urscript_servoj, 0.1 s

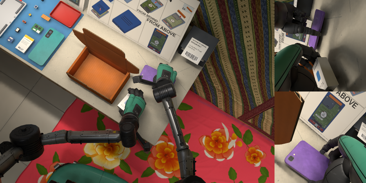R joints 63 28 -71 66 47 -48 44, 651 -119 27, -1 16 -99, 100 3 -1, 43, tips 15 8 125, 16 86 126, 7 45 63, -10 42 56, -22 42 51. L joints 48 0 -71 81 -8 -90 33, 510 -52 41, 21 53 -82, -93 37 0, 65, tips 15 -7 125, 21 -87 126, 4 -86 125, -12 -82 122, -28 -83 109. Torso joints 298. Base. Camera 261 -171 1237, 25 8 -97, 35 -94 1
servoj([1.1072, 0.4898, -1.2326, 1.1555, 0.8150, -0.8412, 0.7708]) # right
rq_move(142) # right
set_thumb([0.015, 0.008, 0.125]) # right
set_index([0.016, 0.086, 0.126]) # right
set_middle([0.007, 0.045, 0.063]) # right
set_ring([-0.010, 0.042, 0.056]) # right
set_little([-0.022, 0.042, 0.051]) # right
servoj([0.8339, 0.0073, -1.2314, 1.4063, -0.1374, -1.5638, 0.5764]) # left
rq_move(83) # left
set_thumb([0.015, -0.007, 0.125]) # left
set_index([0.021, -0.087, 0.126]) # left
set_middle([0.004, -0.086, 0.125]) # left
set_ring([-0.012, -0.082, 0.122]) # left
set_little([-0.028, -0.083, 0.109]) # left
set_torso([0.298])
set_base([0.000, 0.000, 0.0000])

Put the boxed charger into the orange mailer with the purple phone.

servoj([1.1000, 0.5554, -1.2234, 1.2670, 0.8103, -0.8763, 0.7954]) # right
rq_move(181) # right
set_thumb([0.016, 0.031, 0.122]) # right
set_index([0.017, 0.064, 0.123]) # right
set_ring([-0.011, 0.043, 0.055]) # right
set_little([-0.021, 0.041, 0.051]) # right
servoj([0.8638, 0.0640, -1.2023, 1.5552, -0.0697, -1.6384, 0.4439]) # left
rq_move(121) # left
set_thumb([0.015, -0.026, 0.123]) # left
set_index([0.021, -0.076, 0.126]) # left
set_middle([0.004, -0.077, 0.124]) # left
